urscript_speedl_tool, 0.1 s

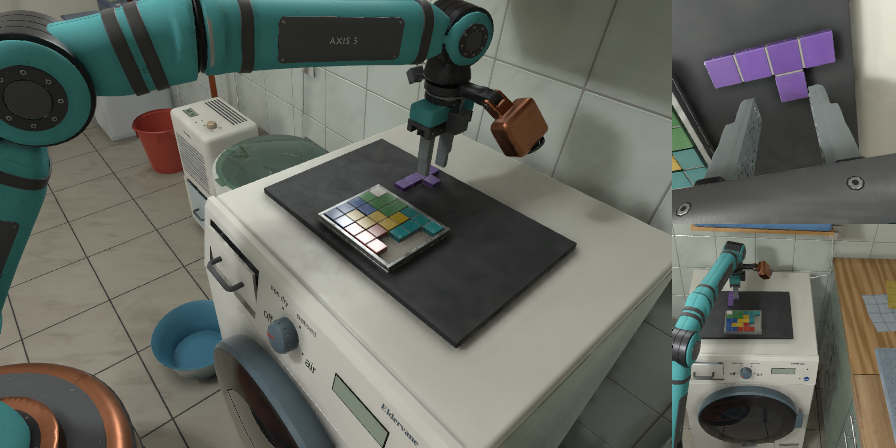R 178 423 698, 0 100 -1, 77 1 64, 37. Camera 483, 1 63 78, 100 -1 0

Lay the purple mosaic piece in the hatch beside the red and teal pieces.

speedl(in_tool([0.001, 0.000, 0.000, 0.00, 0.00, 0.00]), a=5)
rq_move(169)
